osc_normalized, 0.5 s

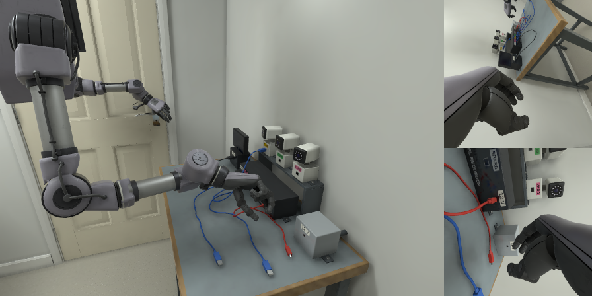R 465 -497 102, 14 -73 -67, 98 1 19, 27, tips 15 26 124, 22 68 126, 5 68 125, -11 40 66, -27 38 60. L 488 424 152, 58 0 -81, -19 97 -13, 29, tips 15 -25 124, 22 -69 125, 5 -69 125, -11 -40 66, -27 -38 59. Base. Camera 98 -920 514, 46 81 -37, 87 -49 0

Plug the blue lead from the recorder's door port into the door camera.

[-0.206, -0.405, -0.163, -0.135, 0.034, -0.481, 0.43, 0.000, 0.000, 0.000, 0.000, 0.000, 0.000, 0.000, 0.000, 0.000, 0.000, 0.000, 0.000, 0.000, 0.000, 0.000, 0.000, 0.000, 0.000, 0.000, 0.000, 0.000, 0.39, 0.000, 0.000, 0.000, 0.000, 0.000, 0.000, 0.000, 0.000, 0.000, 0.000, 0.000, 0.000, 0.000, 0.000, 0.000, 0.000, 0.000, 0.000]
